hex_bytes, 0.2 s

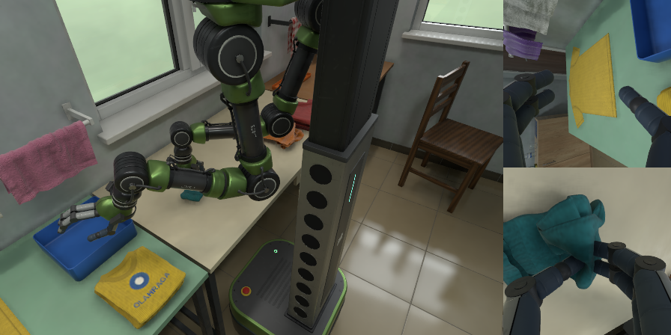R -235 770 922, 19 86 48, 31 -51 80, 5, tips 0 -10 142, 12 11 145, -12 12 145. L -455 592 501, -86 44 -24, 37 88 29, 70, tips 0 44 146, 12 -44 147, -12 -43 147. Base. Camera 979, -2 62 78, 100 3 0

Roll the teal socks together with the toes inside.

80078A7F96CC806808FFF80080080080080080080080080080080080080080080071E800800800800800800800800800800800800
